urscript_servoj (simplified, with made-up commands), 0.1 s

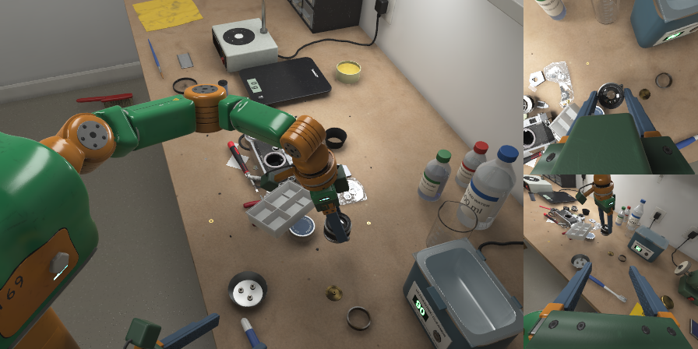R joints 116 33 -127 118 -59 0 -31, 374 76 185, 24 85 -48, 97 -17 18, 70. L joints 48 69 -37 94 62 -89 47, 417 384 91, 30 17 -94, 52 -86 1, 49. Torso joints 756. Camera 526 -137 783, -31 60 -74, 89 45 0
right: servoj([2.0315, 0.5769, -2.2183, 2.0546, -1.0372, -0.0084, -0.5454])
right: rq_move(31)
left: servoj([0.8371, 1.1973, -0.6484, 1.6394, 1.0817, -1.5561, 0.8136])
left: rq_move(98)
set_torso([0.756])

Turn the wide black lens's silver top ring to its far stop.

right: servoj([2.0306, 0.5803, -2.2148, 2.0556, -1.0377, -0.0048, -0.5458])
left: servoj([0.7526, 1.1929, -0.6685, 1.6060, 1.0474, -1.4483, 0.8144])
left: rq_move(117)
